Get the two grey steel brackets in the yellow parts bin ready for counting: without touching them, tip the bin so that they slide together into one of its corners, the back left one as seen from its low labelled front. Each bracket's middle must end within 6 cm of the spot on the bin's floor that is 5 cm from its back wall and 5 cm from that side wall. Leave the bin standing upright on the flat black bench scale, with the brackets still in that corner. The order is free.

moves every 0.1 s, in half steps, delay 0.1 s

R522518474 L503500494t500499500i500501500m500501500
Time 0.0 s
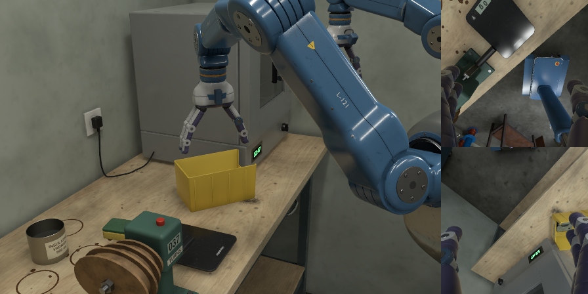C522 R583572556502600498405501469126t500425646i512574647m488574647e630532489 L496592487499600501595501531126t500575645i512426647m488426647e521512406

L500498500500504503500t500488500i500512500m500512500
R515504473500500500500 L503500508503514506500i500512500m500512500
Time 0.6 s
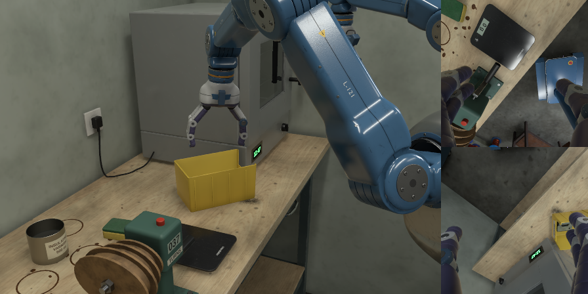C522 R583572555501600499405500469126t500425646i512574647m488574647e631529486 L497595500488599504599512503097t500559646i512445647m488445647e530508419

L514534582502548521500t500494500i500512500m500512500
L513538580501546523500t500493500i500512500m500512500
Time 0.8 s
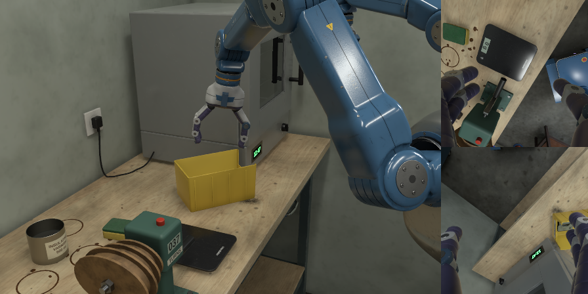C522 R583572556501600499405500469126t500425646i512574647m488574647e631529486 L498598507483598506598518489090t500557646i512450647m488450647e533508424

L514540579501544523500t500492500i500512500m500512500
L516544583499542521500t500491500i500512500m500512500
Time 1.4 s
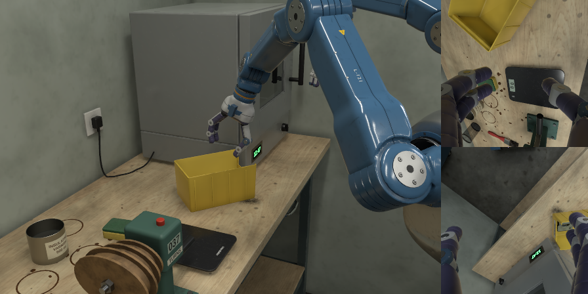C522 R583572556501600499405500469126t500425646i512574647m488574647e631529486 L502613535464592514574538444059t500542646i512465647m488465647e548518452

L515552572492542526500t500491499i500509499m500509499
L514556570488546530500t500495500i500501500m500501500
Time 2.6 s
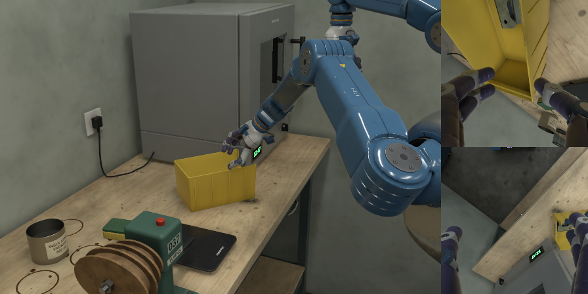C522 R583572555501600499405500469126t500425646i512574647m488574647e631529486 L506634561441577526513540409048t500533646i512468647m488468647e558544475

L501496493
L501494490500502500500
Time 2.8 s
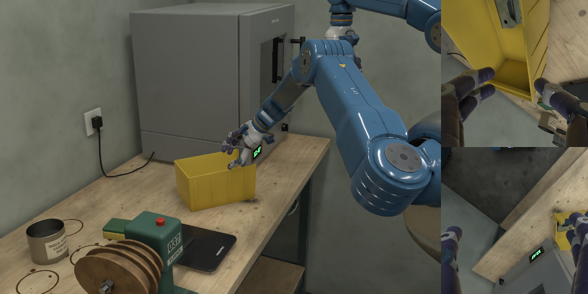C522 R583572555501600499405500469126t500425646i512574647m488574647e631529486 L505634561441577526513540409048t500533646i512468647m488468647e558544474

hold
hold
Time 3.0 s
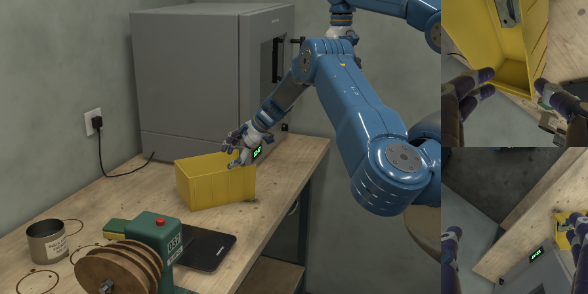C522 R583572555501600499405500469126t500425646i512574647m488574647e631529486 L505633561442577526512540409048t500533646i512468647m488468647e558543474

L503502494t500499500i500501500m500501500
L504518496501498501500t500495500i500505500m500505500
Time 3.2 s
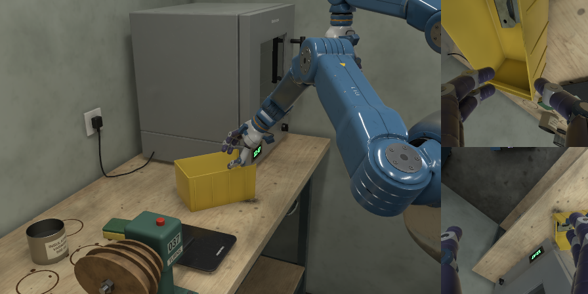C522 R583572555501600499405500469126t500425646i512574647m488574647e631529486 L505633561442577526512540409048t500533646i512468647m488468647e558543474

L506536497
L504552496t500495500i500505500m500505500
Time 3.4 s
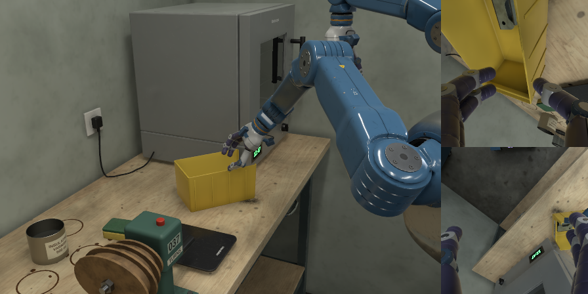C522 R583572555501600499405500469126t500425646i512574647m488574647e631529486 L506636561441577526513540409043t500531646i512471647m488471647e558545475

L503562494t500495500i500505500m500505500
L503564494t500495500i500505500m500505500
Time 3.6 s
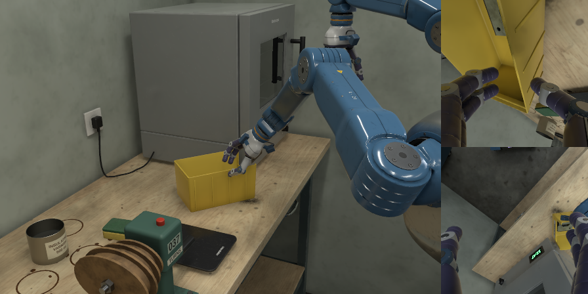C522 R583572555501600499405500469126t500425646i512574647m488574647e631529486 L506643561441577526513540409037t500528646i512473647m488473647e557549476

L503564491t500495500i500505500m500505500
L503552491t500495500i500505500m500505500
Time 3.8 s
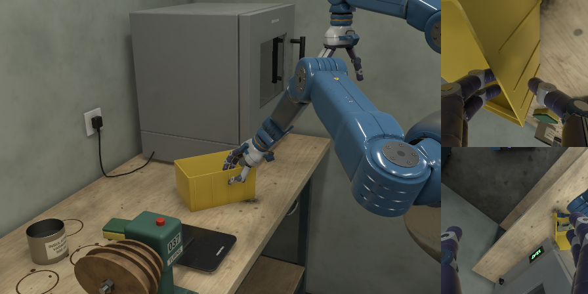C522 R583572555501600499405500469126t500425646i512574647m488574647e631529486 L506652561441577526513540409030t500524646i512477647m488477647e556556479

L504540490t500495500i500505500m500505500
L504518490t500495500i500505500m500505500
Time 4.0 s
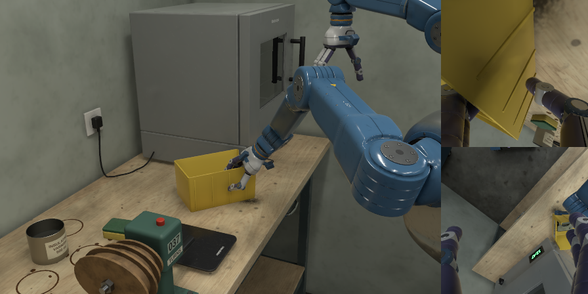C522 R583572555501600499405500469126t500425646i512574647m488574647e631529486 L506656561441577526513540409025t500522646i512479647m488479647e556559479

L502504489t500495500i500501500m500505500
L502502489499500501500t500495500m500505500
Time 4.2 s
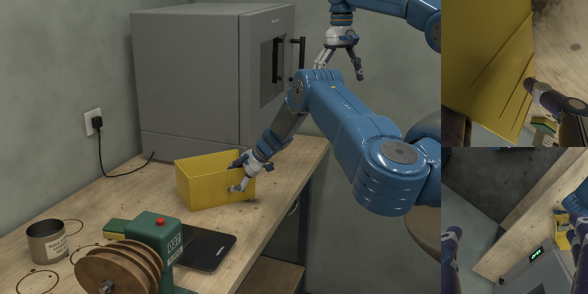C522 R583572555501600499405500469126t500425646i512574647m488574647e631529486 L506657562441577526513541410020t500519646i512480647m488482647e556560480

Lt500495500m500505500
Lt500495500i500501500m500505500
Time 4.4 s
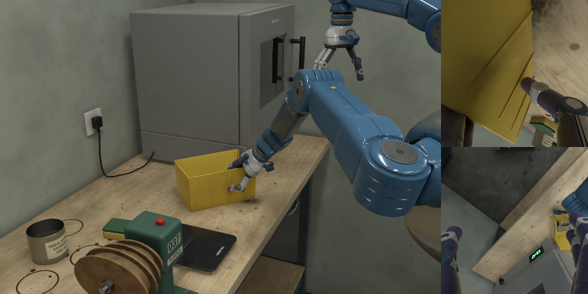C522 R583572555501600499405500469126t500425646i512574647m488574647e631529486 L506657561441577526514540410015t500515646i512479647m488486647e555561480

Lt500495500m500505500
Lt500495500m500505500
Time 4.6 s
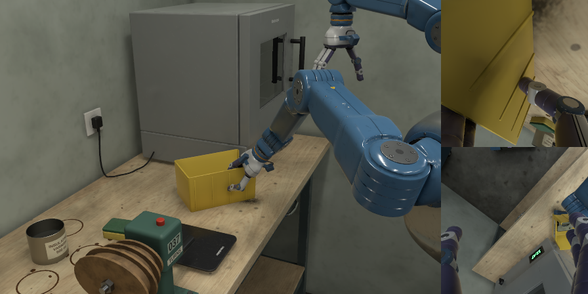C522 R583572555501600499405500469126t500425646i512574647m488574647e631529486 L506657562441577526513541410012t500513646i512479647m488488647e556561480

Lt500500499m500505500
Lm500506500
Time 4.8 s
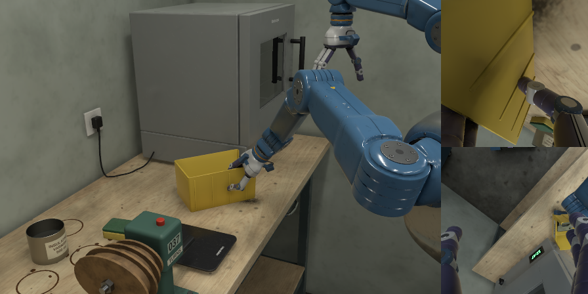C522 R583572555501600499405500469126t500425646i512574647m488574647e631529486 L506657562441577526513541410010t500512646i512479647m488490647e556561480

Lt500493497i500505498m500504498
Lt500480491i500514495m500512494
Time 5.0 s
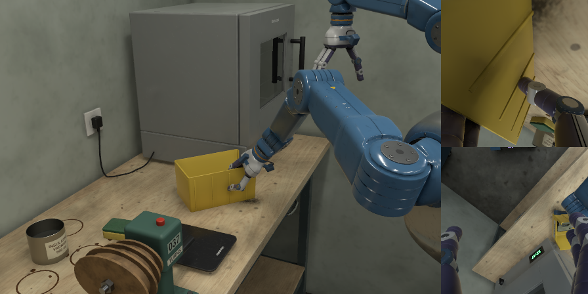C522 R583572555501600499405500469126t500425646i512574647m488574647e631529486 L506657562441577526513540410009t500513645i512479647m488493647e556561480

Lt500471484i500523491m500519489
Lt500469481i500521491m500522487
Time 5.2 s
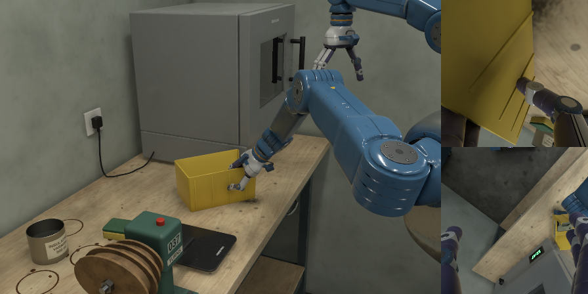C522 R583572555501600499405500469126t500425646i512574647m488574647e631529486 L506657561441577525514540409003t500509645i512485644m488494646e556561480

Li500513495m500524485
Li500509497m500525485
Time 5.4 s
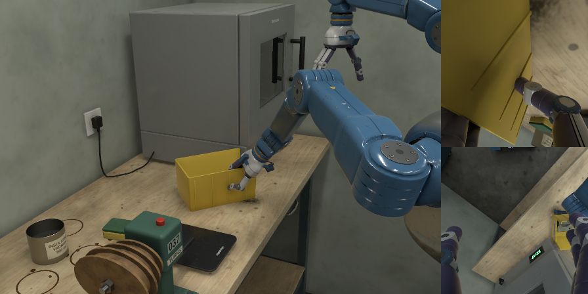C522 R583572555501600499405500469126t500425646i512574647m488574647e631529486 L506658561442577525514540409000t500508644i512491642m488493646e555561480

hold
hold
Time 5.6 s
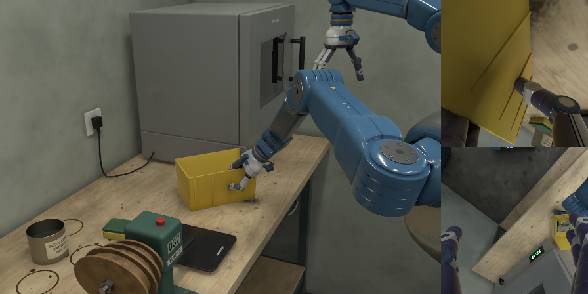C522 R583572555501600499405500469126t500425646i512574647m488574647e631529486 L506658561442577525514540409000t500507644i512491643m488493646e555561480

L502484483
L503466470
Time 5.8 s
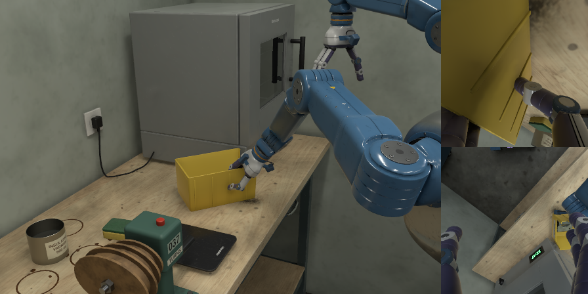C522 R583572555501600499405500469126t500425646i512574647m488574647e631529486 L506658561442578525514539409000t500507644i512490643m488493646e555561480

L503448462506502503500
L505436450506500500500i500507498m500528483
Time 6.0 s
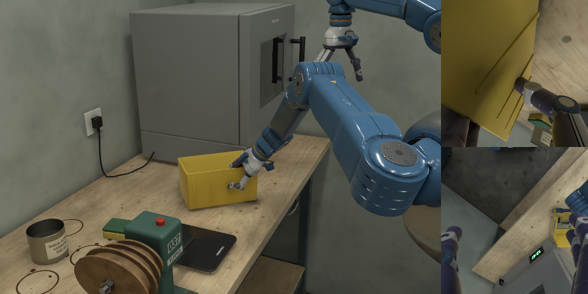C522 R583572556501600499405501469126t500425646i512574647m488574647e631529486 L506653557442577525513540409000t500507644i512492643m488491647e556552477

L508430436508500491500i500505499m500530482
L504432422511500483500
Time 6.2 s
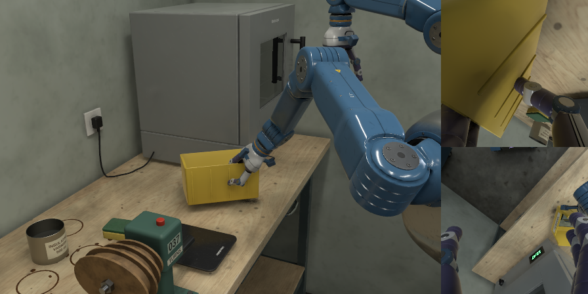C522 R583572556501600499405500469126t500425646i512574647m488574647e631529486 L506648553443578526514540409000t500507644i512492643m488491647e557548476

L501436411513500474500
L499440404513500468500
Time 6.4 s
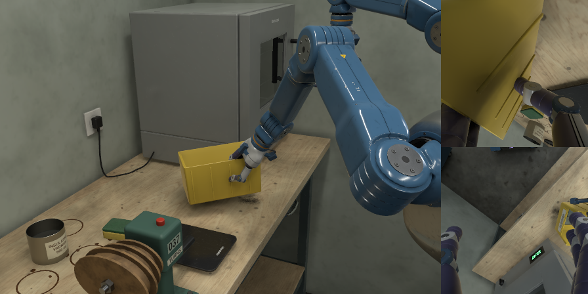C522 R583572555501600499405500469126t500425646i512574647m488574647e631529486 L507640542452583530518542411000t500507644i512492643m488491647e554531466

L499440398514500467500m500530481
L501442397516500465500
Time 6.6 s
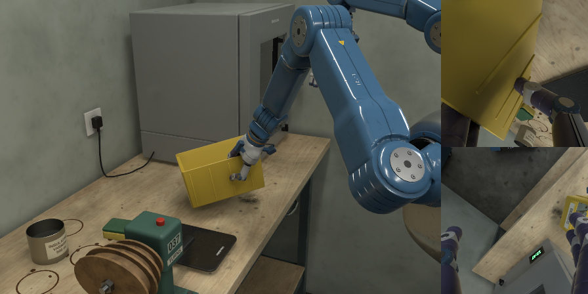C522 R583572556501600499405500469126t500425646i512574647m488574647e631529486 L507636534461586532522543412000t500507644i512492643m488492647e552526462

L501442397514500467500
L499446401515500470500
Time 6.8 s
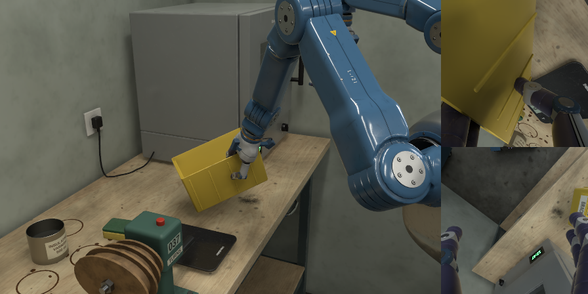C522 R583572556501600499405500469126t500425646i512574647m488574647e631529486 L508630524472589537527544414000t500507644i512491644m488493646e543517449

L501456416512500476500
L501470435509500481500
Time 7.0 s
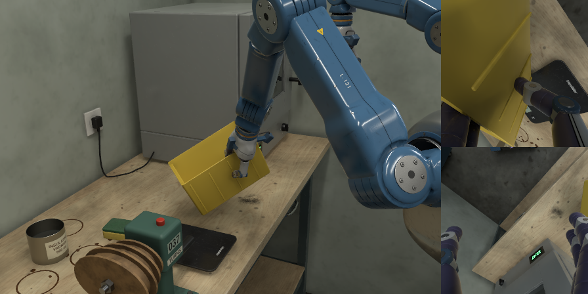C522 R583572555501600499405500469126t500425646i512574647m488574647e631529486 L508624515483589541532545416000t500507644i512491644m488493646e532513434

L501484460
Li500509496m500526483
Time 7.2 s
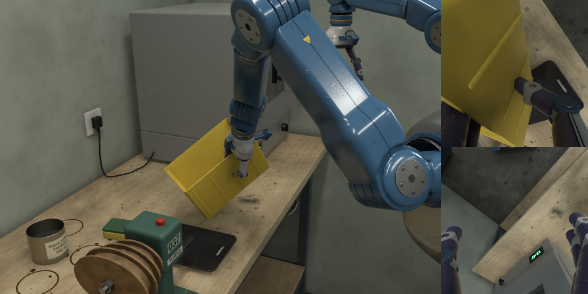C522 R582572555501600499405501469126t500425646i512574647m488574647e631529486 L508622510489589544534545417000t500507644i512488645m488496645e521514420

L504496487501498501500i500513494m500523485
hold
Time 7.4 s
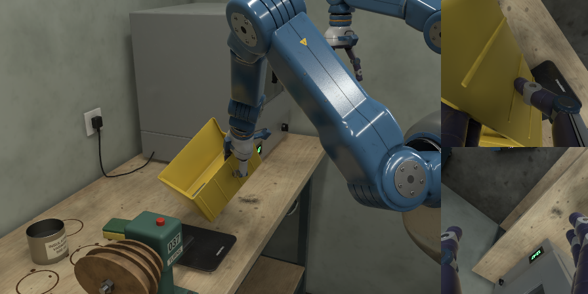C522 R583572556501600499405501469126t500425646i512574647m488574647e631529486 L508622511489589543535544418000t500507644i512487645m488496645e521514419

hold
L499498483502500504500
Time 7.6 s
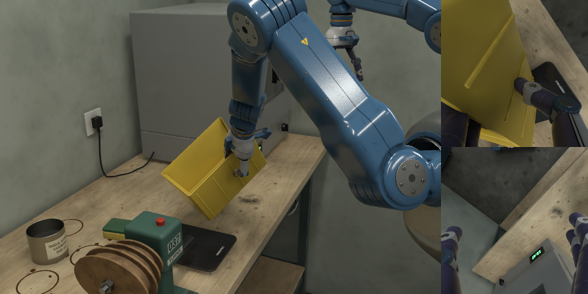C522 R583572556501600499405500469126t500425646i512574647m488574647e631529486 L508622511489589543535544418000t500507644i512488644m488495645e521515419

hold
L501502484502500507500
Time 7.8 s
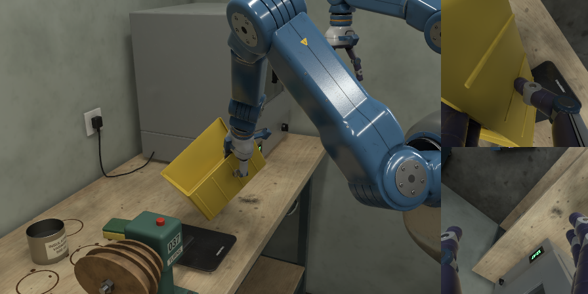C522 R583572555501600499405501469126t500425646i512574647m488574647e631529486 L508622510489589543535544417000t500507644i512488644m488496645e521514419

L501506484500498511500
L498514482498498517500
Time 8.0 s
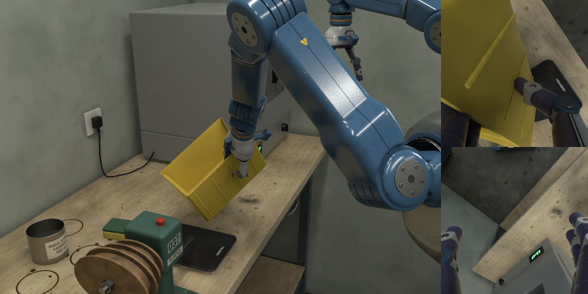C522 R583572555501600499405501469126t500425646i512574647m488574647e631529486 L508622510487589543534545417000t500507644i512488644m488495645e521514420

L495520479495498523500i500511496
L495526476492498526500
